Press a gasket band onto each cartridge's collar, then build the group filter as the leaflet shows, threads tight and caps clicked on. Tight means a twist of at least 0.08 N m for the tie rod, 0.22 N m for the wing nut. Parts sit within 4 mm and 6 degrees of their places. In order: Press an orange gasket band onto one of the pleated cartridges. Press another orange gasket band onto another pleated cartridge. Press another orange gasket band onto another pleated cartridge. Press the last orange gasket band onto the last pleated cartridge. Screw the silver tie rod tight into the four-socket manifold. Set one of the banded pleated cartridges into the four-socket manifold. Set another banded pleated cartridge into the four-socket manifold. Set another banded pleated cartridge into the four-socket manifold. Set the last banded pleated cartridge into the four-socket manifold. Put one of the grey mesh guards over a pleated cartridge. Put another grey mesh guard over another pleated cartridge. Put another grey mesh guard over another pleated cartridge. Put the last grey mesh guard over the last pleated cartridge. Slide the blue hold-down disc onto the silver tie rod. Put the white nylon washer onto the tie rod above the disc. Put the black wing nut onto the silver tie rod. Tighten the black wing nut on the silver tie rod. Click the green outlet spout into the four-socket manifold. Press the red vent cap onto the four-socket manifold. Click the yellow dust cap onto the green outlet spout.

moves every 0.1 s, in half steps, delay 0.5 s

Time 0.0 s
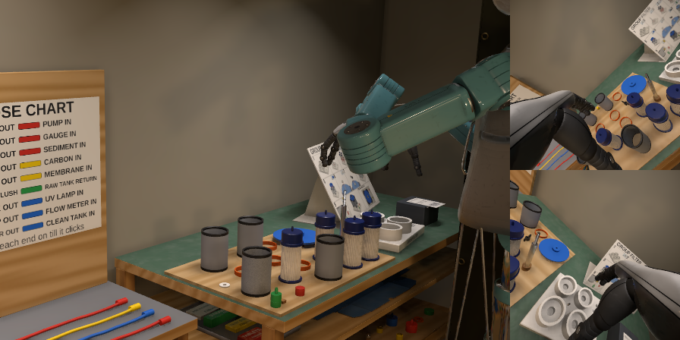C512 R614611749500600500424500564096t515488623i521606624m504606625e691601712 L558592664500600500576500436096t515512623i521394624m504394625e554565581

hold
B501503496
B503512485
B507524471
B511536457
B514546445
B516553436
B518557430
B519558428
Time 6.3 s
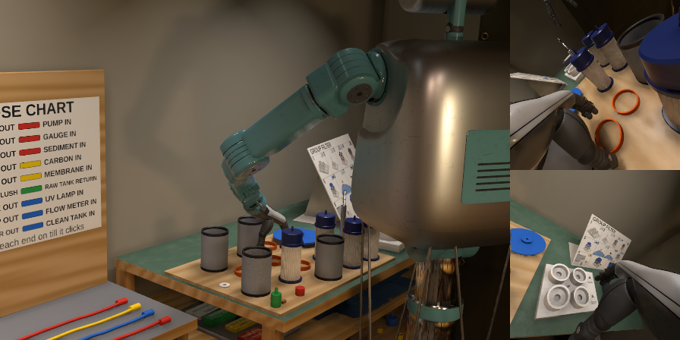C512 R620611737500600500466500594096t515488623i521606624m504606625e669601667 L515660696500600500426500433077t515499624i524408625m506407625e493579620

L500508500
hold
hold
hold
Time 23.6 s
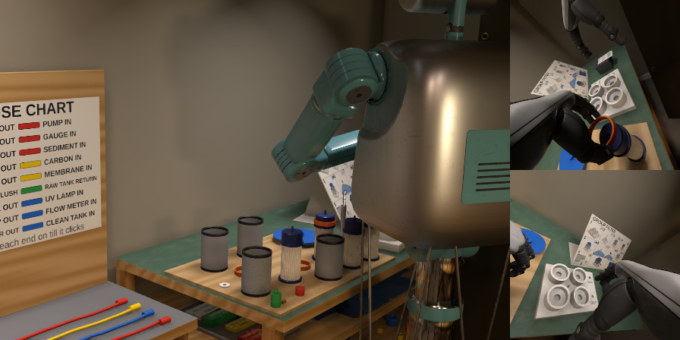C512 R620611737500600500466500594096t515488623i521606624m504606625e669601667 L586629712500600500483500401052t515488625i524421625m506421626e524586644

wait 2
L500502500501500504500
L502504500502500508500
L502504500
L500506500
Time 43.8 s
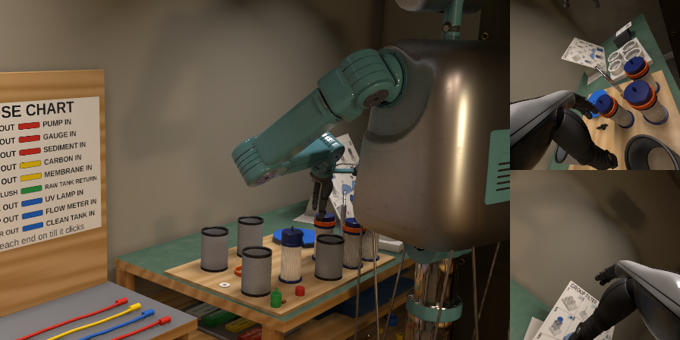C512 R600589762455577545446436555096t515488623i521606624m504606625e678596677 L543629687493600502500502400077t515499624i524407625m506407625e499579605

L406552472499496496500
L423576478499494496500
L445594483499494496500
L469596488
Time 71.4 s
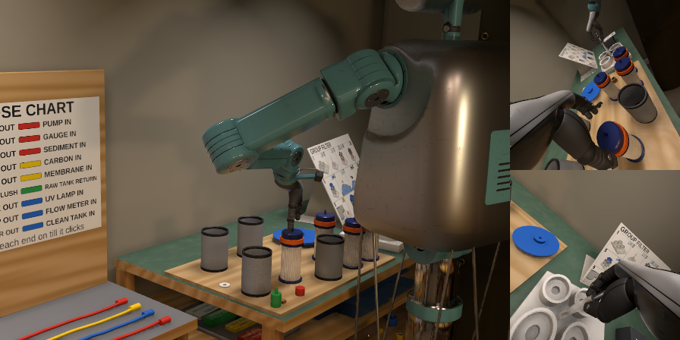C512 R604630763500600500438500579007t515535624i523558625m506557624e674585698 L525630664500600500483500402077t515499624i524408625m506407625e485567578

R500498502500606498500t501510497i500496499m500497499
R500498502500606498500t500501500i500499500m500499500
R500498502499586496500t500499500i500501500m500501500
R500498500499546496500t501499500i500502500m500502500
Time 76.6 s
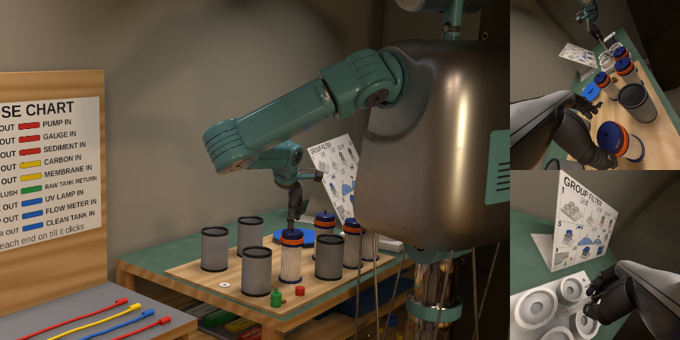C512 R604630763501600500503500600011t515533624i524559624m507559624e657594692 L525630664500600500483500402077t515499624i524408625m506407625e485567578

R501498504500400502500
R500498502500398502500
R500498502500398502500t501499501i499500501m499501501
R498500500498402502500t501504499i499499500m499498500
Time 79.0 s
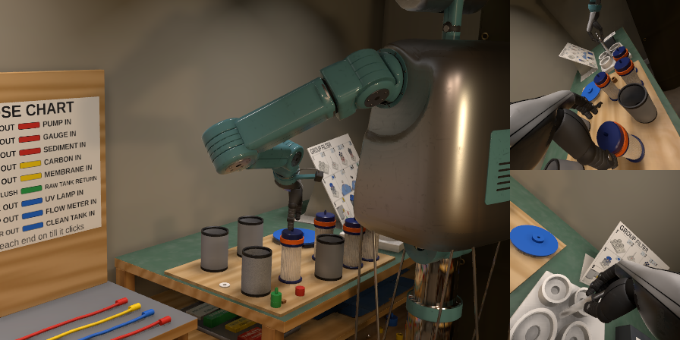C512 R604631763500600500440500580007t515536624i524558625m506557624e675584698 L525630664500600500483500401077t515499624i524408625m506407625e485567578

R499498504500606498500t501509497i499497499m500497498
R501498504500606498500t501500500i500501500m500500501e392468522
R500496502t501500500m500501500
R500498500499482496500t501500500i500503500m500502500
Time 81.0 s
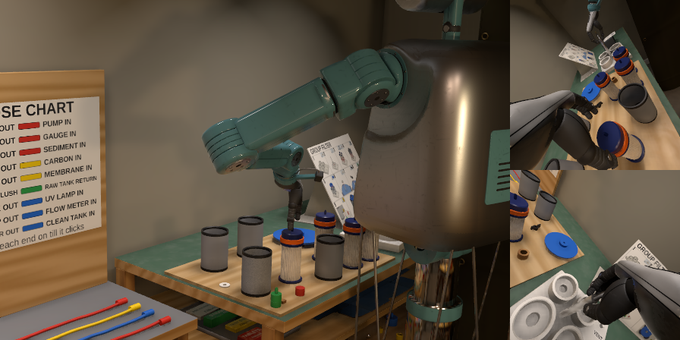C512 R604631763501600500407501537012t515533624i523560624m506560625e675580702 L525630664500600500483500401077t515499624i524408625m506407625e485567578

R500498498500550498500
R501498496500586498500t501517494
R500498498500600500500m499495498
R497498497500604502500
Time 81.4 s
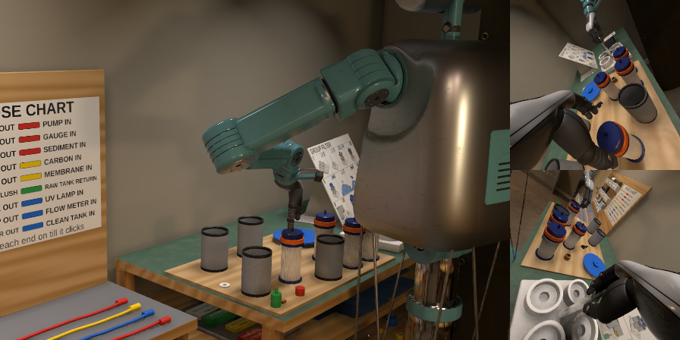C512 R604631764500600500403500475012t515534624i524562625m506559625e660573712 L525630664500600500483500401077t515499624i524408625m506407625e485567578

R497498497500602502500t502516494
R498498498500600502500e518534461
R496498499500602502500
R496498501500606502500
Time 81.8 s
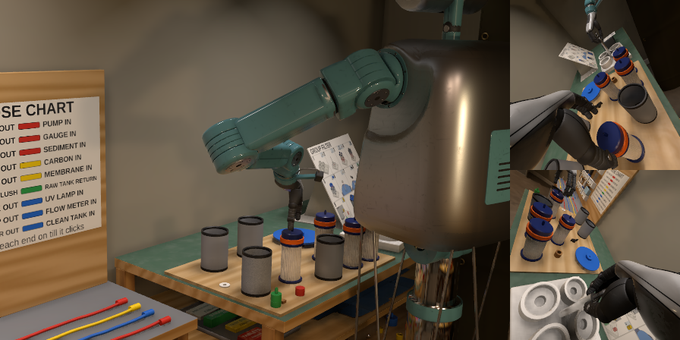C512 R604631764501600500400501503007t515536623i524560624m507557624e665575709 L526630664500600500483500402077t515499624i524408625m506407625e485567578

R496498501502608500500
R497498503502608500500
R497496503502606500500
R497496503502606500500
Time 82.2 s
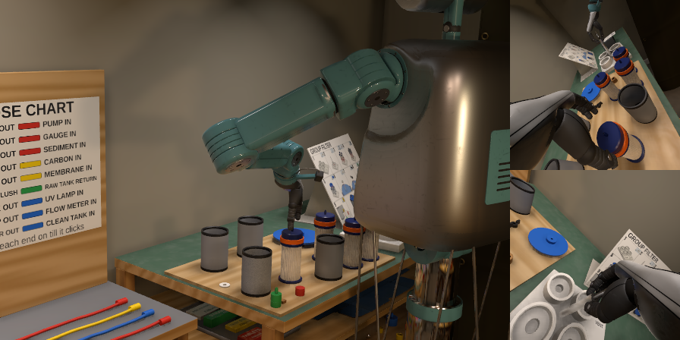C512 R604631763501600499427501569007t514536623i524559624m506556624e676581701 L526630664500600500483500402077t515499624i524408625m506407625e485567578

R499498504500606500500t504516494m500495498
R499496504500606500500t502508498i499497499m500498499
R499496504502606498500t500501500i500501500m500501500e390470520
R498496502501580496500t500499500
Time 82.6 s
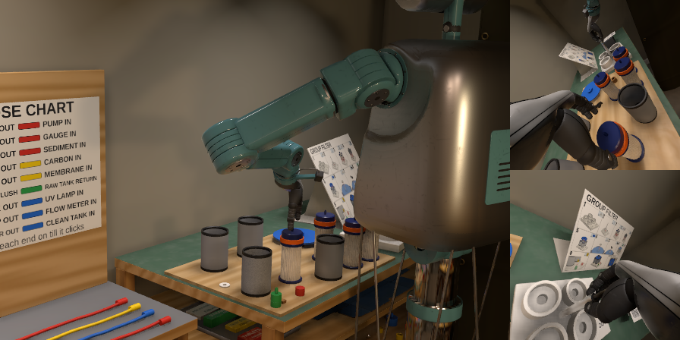C512 R604631763500600499494501600007t514536623i524559624m506556624e665591694 L525630664500600500483500401077t515499624i524408625m506407625e485567578

R498496502502540498500i500502500m500502500
R500498502
Ri501500500
Ri500498500
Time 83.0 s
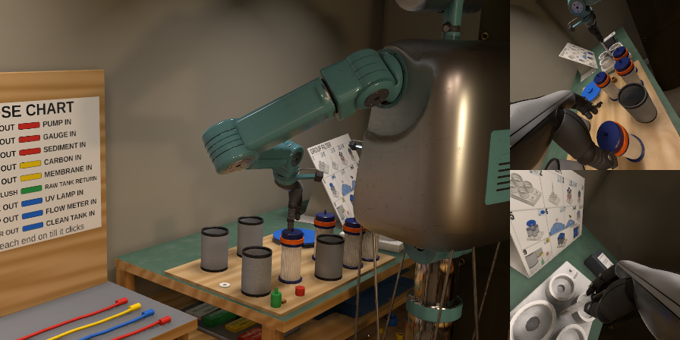C512 R604631763499600499564501577008t514535624i524559624m506556624e644593693 L525630664500600500483500401077t515499624i524408625m506407625e485567578

R500500500500490498500t501502499
R500500500500454498500
R502502502500418500500t501502499m500499500
R502502500498400500500t501503499
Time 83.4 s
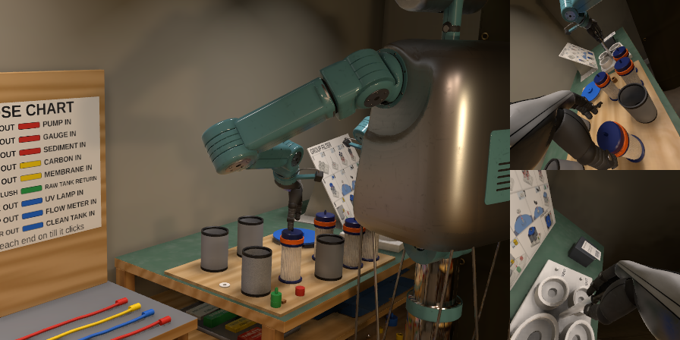C512 R604630764499600500582500557012t513533624i524561624m506559624e633589695 L525630664500600500483500402077t515499624i524408625m506407625e485567578

R502500500498396500500e612508496
R500500500500394500500
R500500500500394502500
R502500500498394502500t499504499
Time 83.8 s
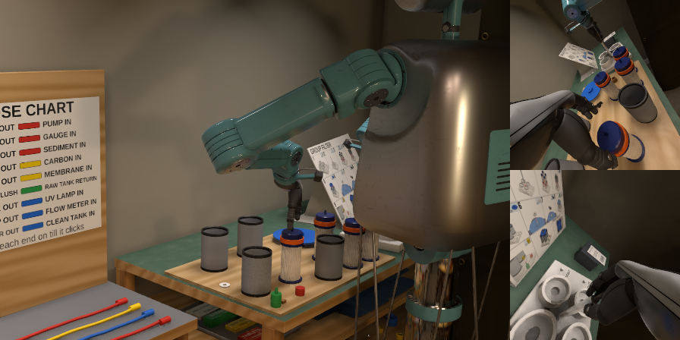C512 R604630764500600500568500573011t514533624i524559624m506559624e636590694 L525630664500600500483500402077t515499624i524408625m506407625e485567578

R502500502498394502500
R500500502498394502500t498503499
R500500502498396502500
R500500502498398502500t498503499
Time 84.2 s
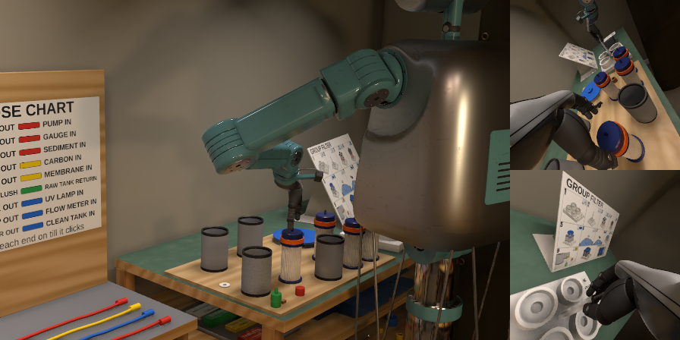C512 R604631763501600500500500600011t515533623i524559624m506558624e658593693 L525630664500600500483500402077t515499624i524408625m506407625e485567578

R500500502500400502500m500499499
R500500502500398502500t498503500
R498500502498396502500t500501501i500501501m501501501
R498498502498402500500t502507498i499497499m500499500
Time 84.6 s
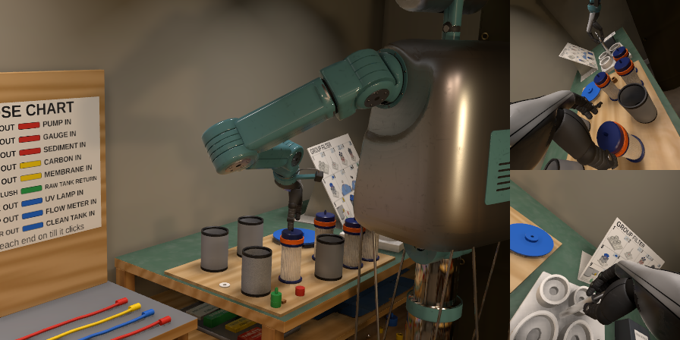C512 R604631763501600500439501579010t515534623i524559624m506558624e674585698 L525630664500600500483500402077t515499624i524408625m506407625e485567578

R498500500500410500500t503514496i498493498m500495499
R498498498500456500500t503516494i498492497m500493497
R498498498500522500500t502516494i499491497m500493497
R500498498500572498500i499491497m500494498
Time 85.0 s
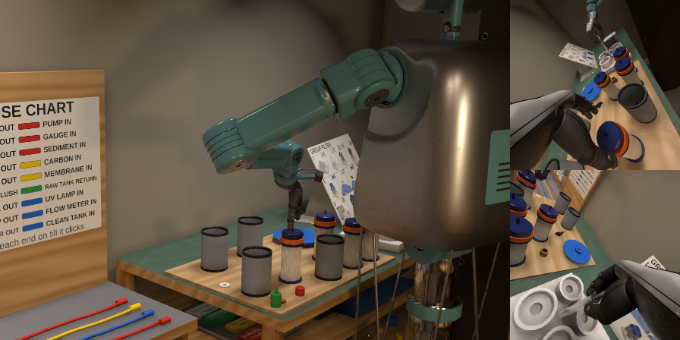C512 R604631764501600500400501509010t514534623i524560625m506558623e672577706 L525630664500600500483500401077t515499624i524408625m506407625e485567578

R502498498500594500500
R500498498500602500500
R497498497500602502500e555532453
R498498498500602502500e526542451
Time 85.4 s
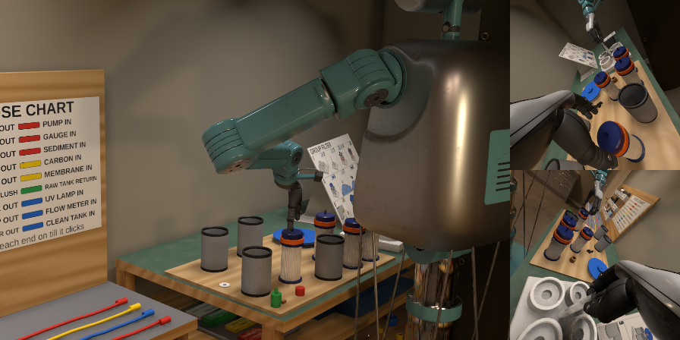C512 R604631764500600500407500463008t515535623i523559625m506556624e656570714 L525630664500600500483500401077t515499624i524408625m506407625e485567578

R498498498500604502500
R496498499502606500500
R496498501502606500500
R496498501502606502500
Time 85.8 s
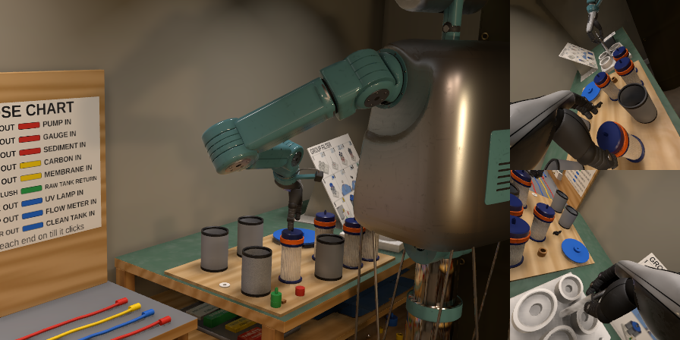C512 R604631764501600500405501530007t515536623i524559625m506556624e672577706 L525630664500600500483500402077t515499624i524408625m506407625e485567578

R498498500502606502500
R498498502502606500500
R498498502502608500500
R498496502502608498500t502512496i499495498m500496498
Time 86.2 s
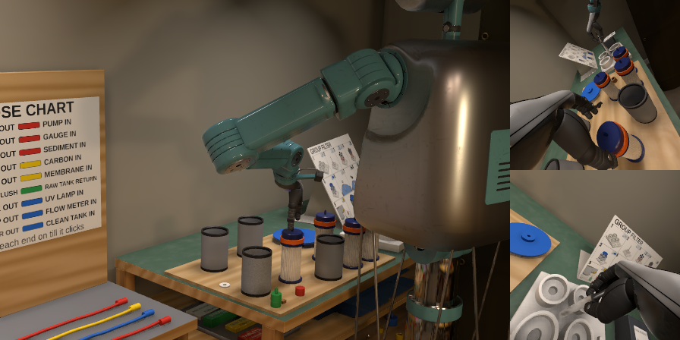C512 R604631763501600499449501586007t514536623i524559625m506556624e674585697 L526630664500600500483500402077t515499624i524408625m506407625e485567578

R499496504502606498500t501504499i500499500m500499500
R498496502502586500500t500499500i500501500m500501500
R498498502502514500500i500502500m500502500
R500498502502442500500t501499500i500502500e560516495
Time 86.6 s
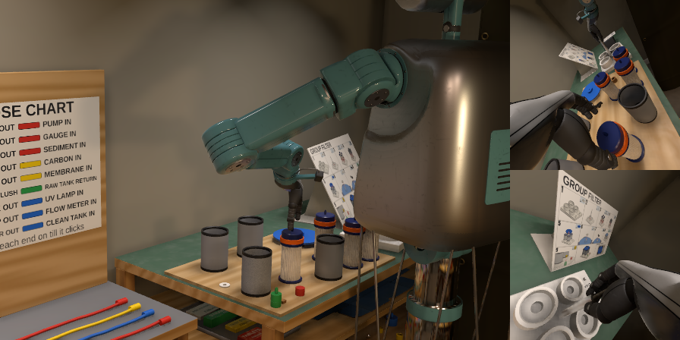C512 R604631763500600499522501598007t514535623i524558625m506556624e657593692 L525630664500600500483500401077t515499624i524408625m506407625e485567578

R500498502502404500500m500501500
R500500502500396500500i500499500
R500500502500394500500i500499500
R500500500500394500500t500501499
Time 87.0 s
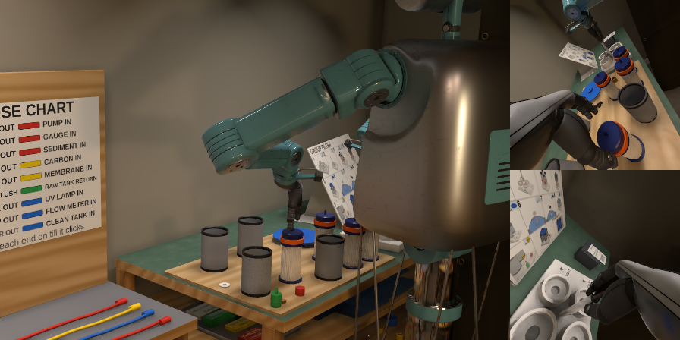C512 R604631763500600499574501567009t513534624i524559625m506557625e636591693 L525630664500600500483500401077t515499624i524408625m506407625e485567578

R502500500500394500500t500502499e597466522
R502500500500394502500
R500498502498396502500
R500498502498396502500
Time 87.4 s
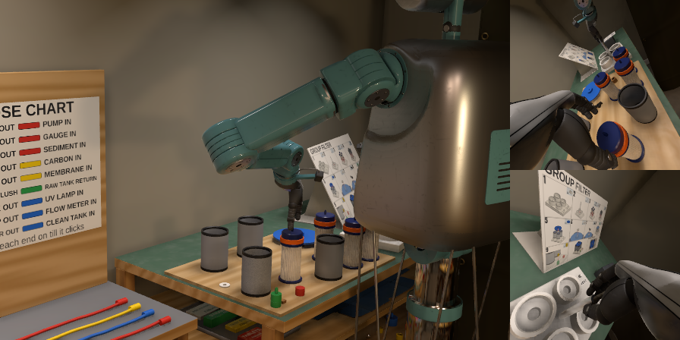C512 R604631763500600500519500598012t514532624i524560625m506559625e651594692 L525630664500600500483500402077t515499624i524408625m506407625e485567578

R500498502498398502500t499501500m500499499
R503498503498400502500
R501498504498398502500
R498498502500398502500t501498501i500499501m500502501
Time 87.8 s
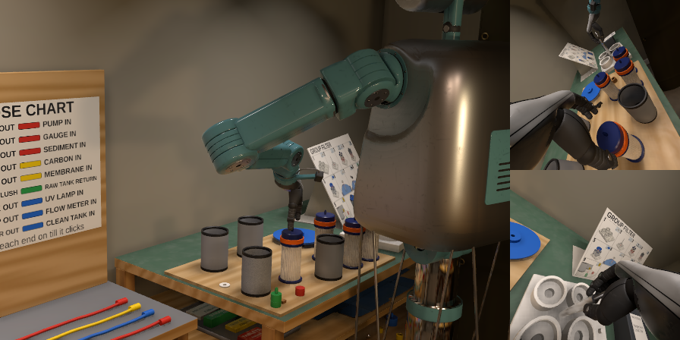C512 R604631763501600500454501589011t515533623i524560625m506559625e671588696 L526630664500600500483500402077t515499624i524408625m506407625e485567578

R498500500500402502500t502504500i499498500m500499500
R500500500500408500500t502511497i499495498m500496499
R500498500500432500500t502519494i498492497m500491497
R500498498500468500500t501517494i499492497
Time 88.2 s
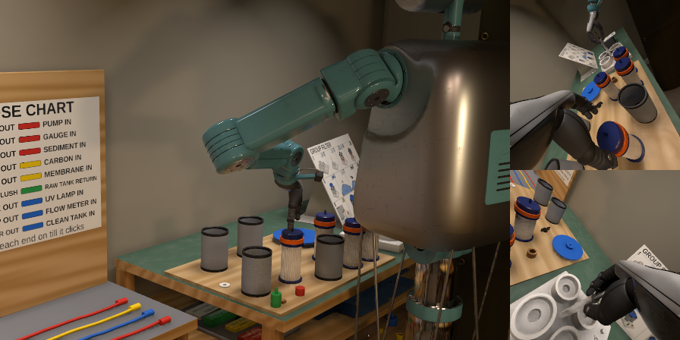C512 R604631763501600499404501527011t514533623i524560625m506559624e674578704 L525630664500600500483500401077t515499624i524408625m506407625e485567578

Ri499491497
R500498500t501517494m499493497
hold
Ri498493498
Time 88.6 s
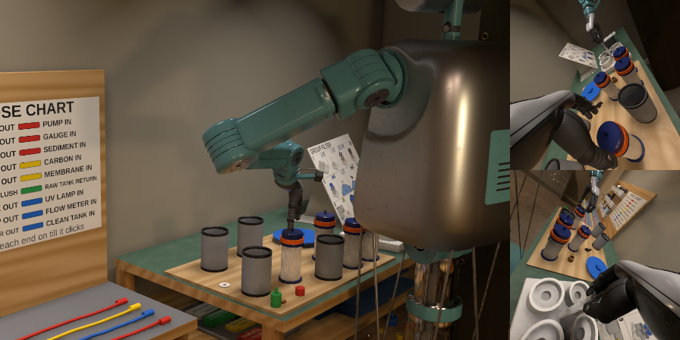C512 R604631764500600500408500461009t516535624i524559625m506558624e657571713 L525630664500600500483500401077t515499624i524408625m506407625e485567578

Rt501511497i499496499m500496498
hold
R500500500502522500500t501511496i499495498
R500500500502556498500
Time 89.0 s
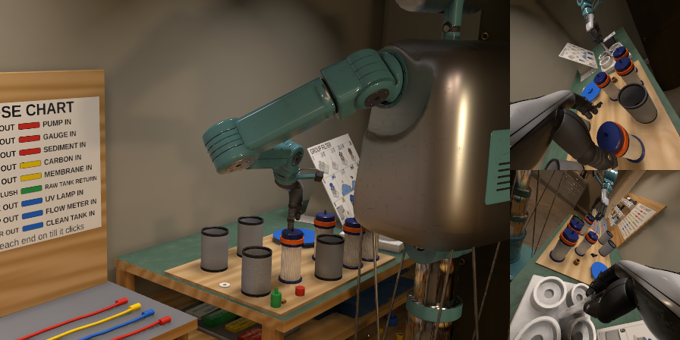C512 R604631764499600499411499454007t515535624i524558625m506557624e651568716 L525630664500600500483500402077t515499624i524408625m506407625e485567578

R500500500500580500500
R500500500500594502500t501512496m500495498
R500498500500600502500t501514495i498494498m500494497
R498498498500602502500t501516495i498493498m499493497e556530455
R498498498500600502500t501517494i498492497e522544452
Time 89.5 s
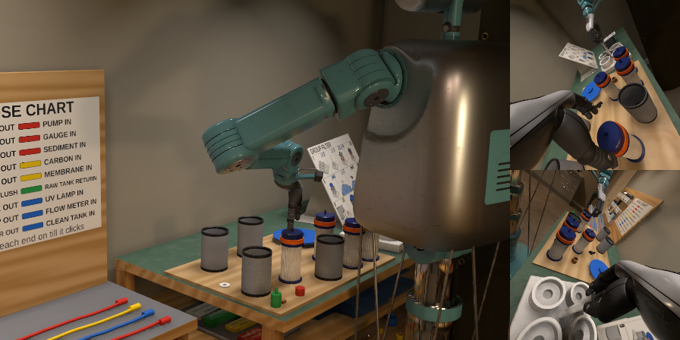C512 R604631764500600500409500459008t515535624i524558625m506557624e654569715 L525630664500600500483500402077t515499624i524408625m506407625e485567578

R498498500500602502500
R498498500500604502500
R498498502500606500500
R498498502500606500500
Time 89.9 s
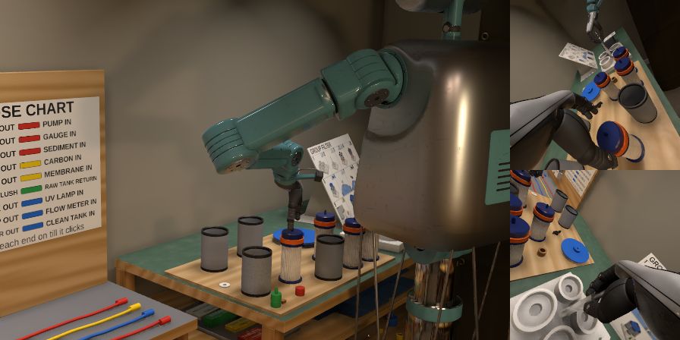C512 R604631764501600500402501522007t515535624i524558625m506557624e672577706 L525630664500600500483500402077t515499624i524408625m506407625e485567578

R498498502500608500500
R498498502500606498500
R500498502500606498500
R500498502500606498500t502512496i499495499m500495498
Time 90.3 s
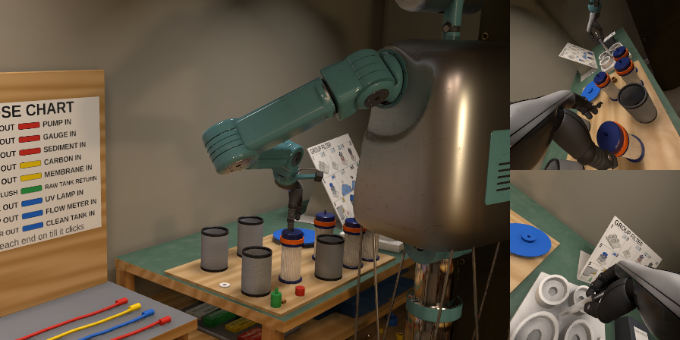C512 R604631763500600500449500586007t514535624i524558625m505557624e673586697 L525630664500600500483500401077t515499624i524408625m506407625e485567578

R500498502500606498500t501504499i500499500m500499500
R500498502500586498500t500499500i500501500m500501500
R500498500500514498500i500502500m500502500
R500500500498440498500t501500500i500503500m500503500
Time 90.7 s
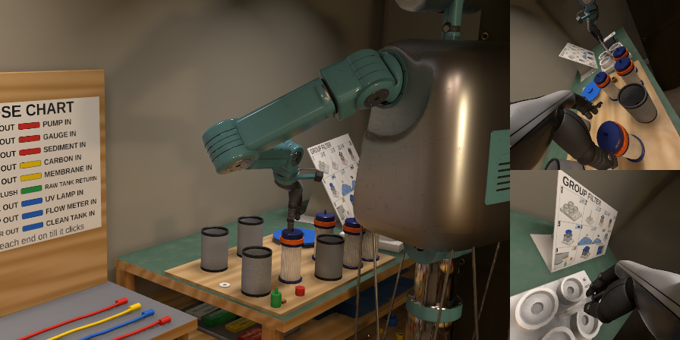C512 R604631763499600500522500598007t514535624i523557625m505557624e656594692 L525630664500600500483500401077t515499624i524408625m506407625e485567578

R500502498498402498500i500502500m500502500e599520493
R500502498500394498500t500501499
R500502498500394498500
R500502498498394498500t499502499
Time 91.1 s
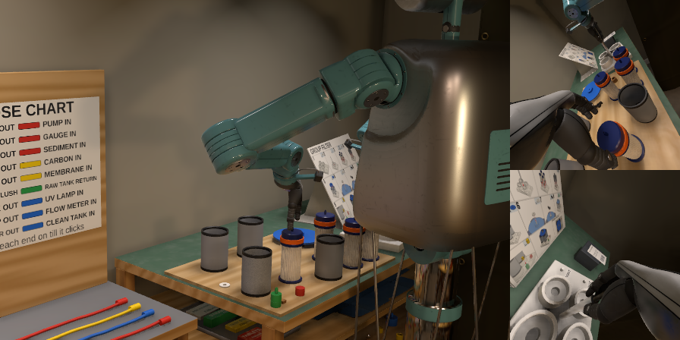C512 R604631764499600501576500565010t513532624i524558625m505557625e635592693 L525630664500600500483500401077t515499624i524408625m506407625e485567578

R500502498498394500500
R502502498498394500500t499502499
R502500500498394500500
R500500500496394501500
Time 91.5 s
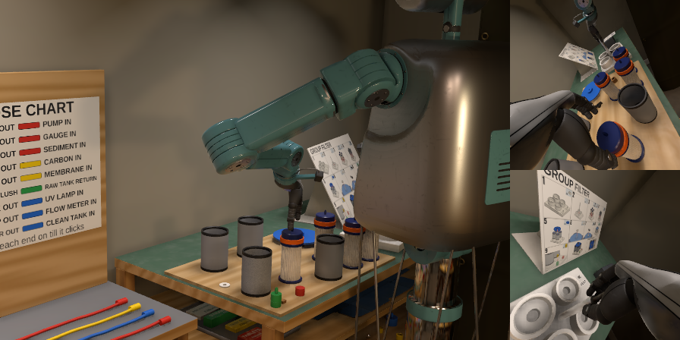C512 R604631764500600501529499596014t515531624i524560625m505560625e651595691 L525630664500600500483500402077t515499624i524408625m506407625e485567578

R500500502496394501500t500501500
R500500502498394500500
R500500502498394502500
R498500500498396502500t501500501i500502501m501498501
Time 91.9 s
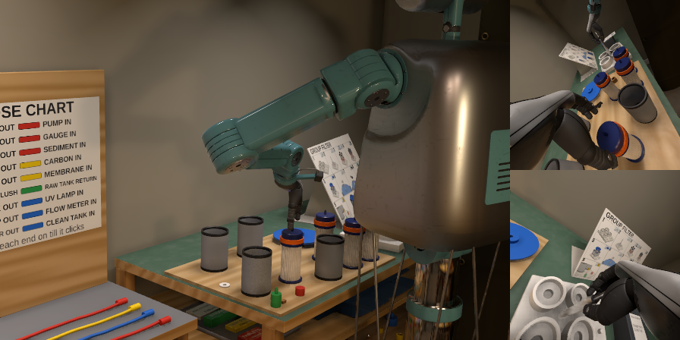C512 R604631763501600501455499589013t514532624i524560625m505560625e670589694 L525630664500600500483500402077t515499624i524408625m506407625e485567578

R498498500498402502500t501502501m501497501
R498498500498410500500i500501500
R498498498498462500500t501504501m500499500
R500498498500530498500t501504499i500496499m500497499
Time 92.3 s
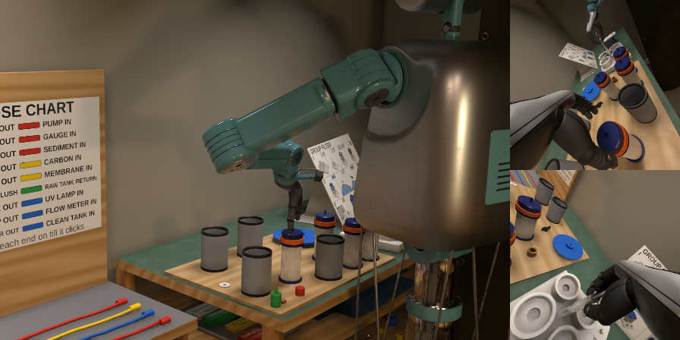C512 R604631764501600501403501526012t514533623i524561625m505560625e673579704 L525630664500600500483500401077t515499624i524408625m506407625e485567578

R503500497500576498500t501512496i499493498m500494497
R502500498500594500500t502518492i499490497m499491495
R500498498500602500500t503517493
R498498498500602502500t504517494i498490497m499491496
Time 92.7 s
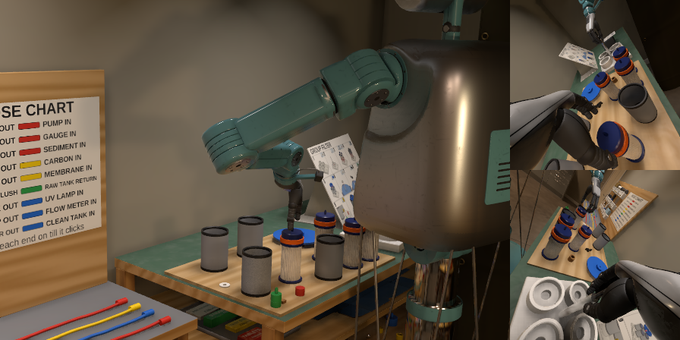C512 R604631764499600500408500462011t515533625i524562625m506557626e656571713 L525630664500600500483500401077t515499624i524408625m506407625e485567578

R497498497500602502500e534530458
R497496497502602502500t504517494m500494498
R496498499502604502500
R496498501502606502500
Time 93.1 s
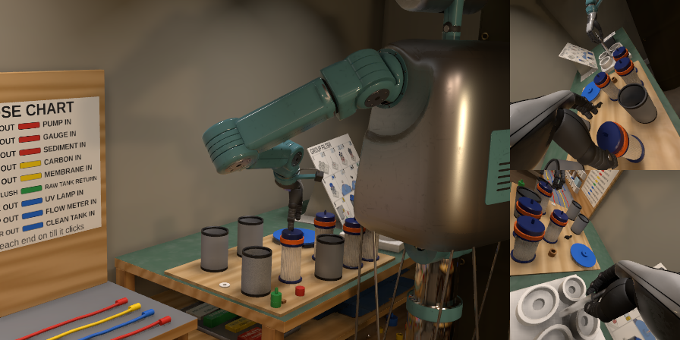C512 R604631764501600500400501505007t514536624i524560625m506556625e668576708 L526630664500600500483500402077t515499624i524408625m506407625e485567578

R496498501502608502500
R496498501502608500500
R497496503502606500500
R497496503500606500500
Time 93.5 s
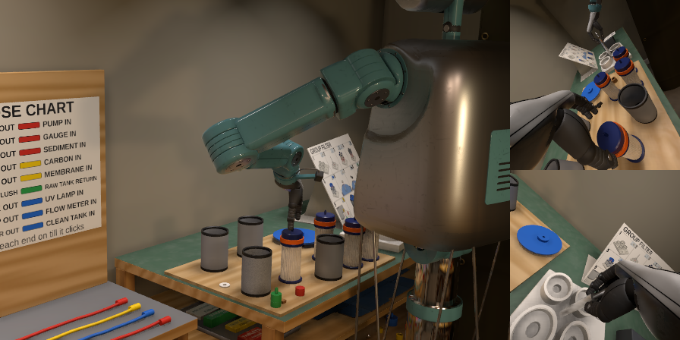C512 R604631763501600499435501576005t514536624i524560625m505553624e675582700 L525630664500600500483500402077t515499624i524408625m506407625e485567578

R497496505502606500500t503512496i499494498m500497498
R497496505502606498500t501503499i500499499m500499499
R497496503502594498500t501500500i500501500m500501500
R497496503502556498500t501500500i500502500m500502500
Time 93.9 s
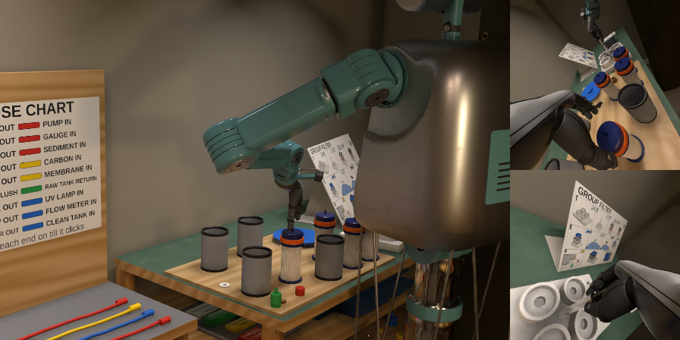C512 R604631763500600499505501600005t514536624i524559625m505553624e662592693 L525630664500600500483500401077t515499624i524408625m506407625e485567578

Rt501499500i500503500m500502500
Rt501498500i500503500m500502500
Ri500502500m500502500
Rt501500499i500499500
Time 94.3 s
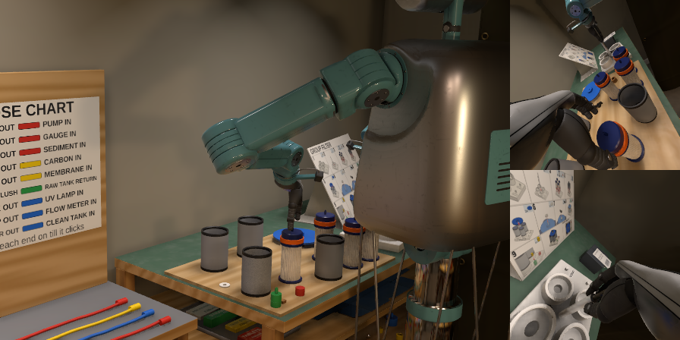C512 R604631763500600499572501570007t513534624i524559625m505553624e640592693 L525630664500600500483500401077t515499624i524408625m506407625e485567578

Ri500499500
R500500500500488500500
R500502502500452500500e554520494
R500502502500416500500
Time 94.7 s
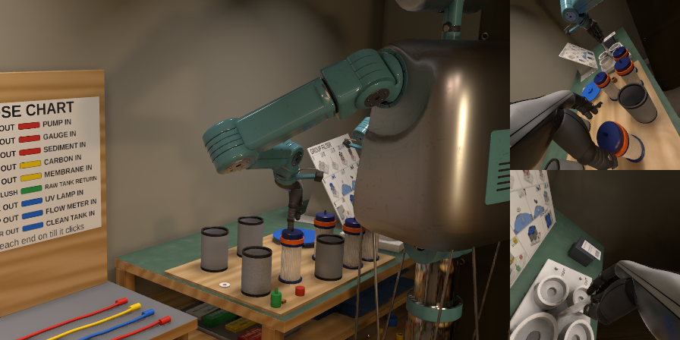C512 R604631763500600500582500557012t513532624i524562625m505556625e632589695 L525630664500600500483500402077t515499624i524408625m506407625e485567578

R502502500500398500500m500500499
R502500500498394500500
R500500500498394500500e609490503
R500498500500396502500t499501500
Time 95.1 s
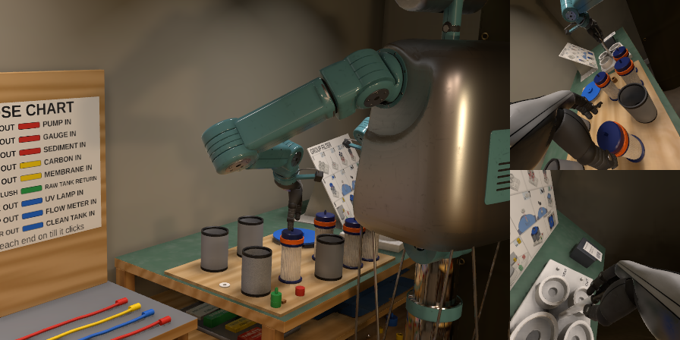C512 R604631763500600500580500560013t514532623i524562625m505558625e633589694 L525630664500600500483500402077t515499624i524408625m506407625e485567578

R500500500498396502500
R500500500498394502500
R500500500498394502500m500499500
R500498502498396502500m500499501
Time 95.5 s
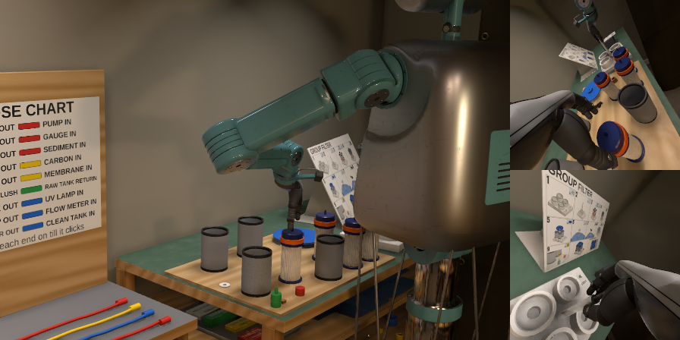C512 R604631764501600500517500599013t514531623i524562625m505558624e653594693 L525630664500600500483500402077t515499624i524408625m506407625e485567578

R500498502498400502500
R500498502498400502500
R500498502498398502500
R500498500498398502500t502501501i500498501m501501501
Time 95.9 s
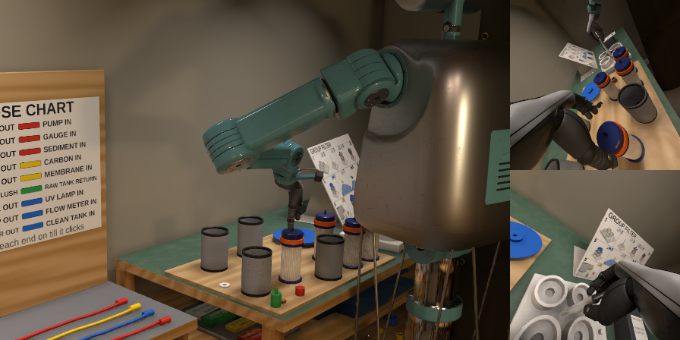C512 R604631763501600500445501583013t514532624i524562625m505558624e671587696 L525630664500600500483500402077t515499624i524408625m506407625e485567578

R498498500500402502500t502503501i500497501m501502501
R498500500500410502500i500496500
R500500498500462500500t501501500i500498500m501499500
R500498500500530498500t500508497i499495498m500495498
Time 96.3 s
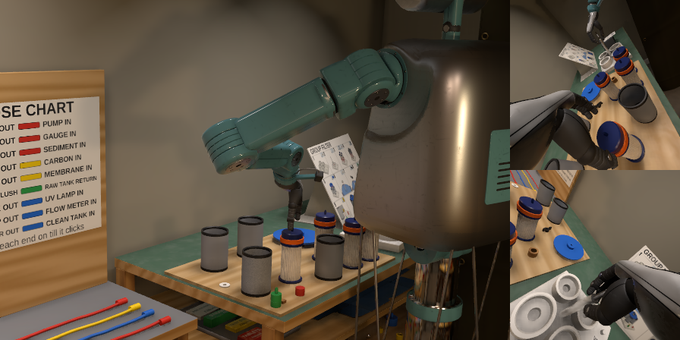C512 R604631764501600500403501525012t513532624i524562625m505557625e674578705 L525630664500600500483500401077t515499624i524408625m506407625e485567578

R502500500502576498500t501516494i498493497m500492496
R502500500502596500500t502520493i498491496m499491496
R500498500500602502500t503518494
R498498498500602502500i499491497m499491496e553536452
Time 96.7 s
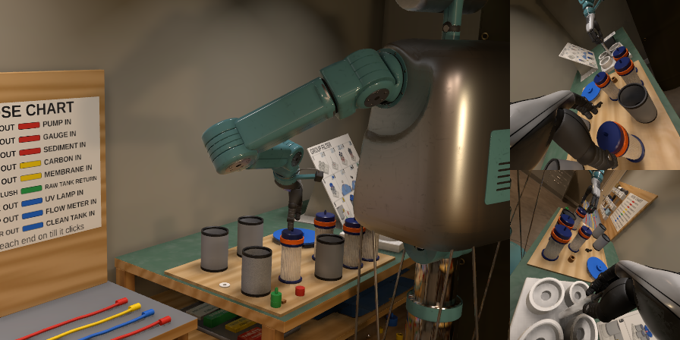C512 R604631764500600500406499466011t515533625i524560626m506559626e656571714 L525630664500600500483500401077t515499624i524408625m506407625e485567578

R500498498500600502500
R500498500502602502500e498548455
R498498500502604500500
R498498500502606500500
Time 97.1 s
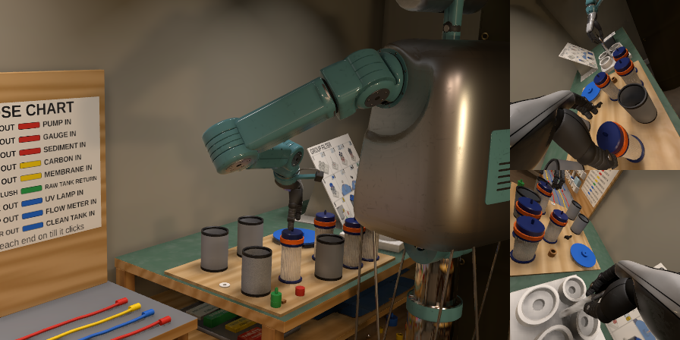C512 R604631764501600500401501514007t514535624i523558625m506557625e668576708 L526630664500600500483500402077t515499624i524408625m506407625e485567578

R498498502502606500500
R498498502502606500500
R498498502500606498500
R498498502500606498500
